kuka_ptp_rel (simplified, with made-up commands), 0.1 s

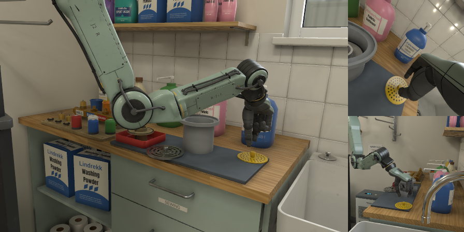R joints 26 17 94 25 -80 -38, 642 -161 981, 5 2 -100, 97 25 5, 19, tips 20 29 149, 20 83 150, 8 52 89, -14 48 79. Torso joints 781. Camera -179 -670 1265, 65 72 -23, 75 -66 4

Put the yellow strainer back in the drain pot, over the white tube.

PTP_REL {A1 -0.04, A2 0.01, A3 -0.45, A4 0.02, A5 0.40, A6 -0.15}
GRIP(20.0)
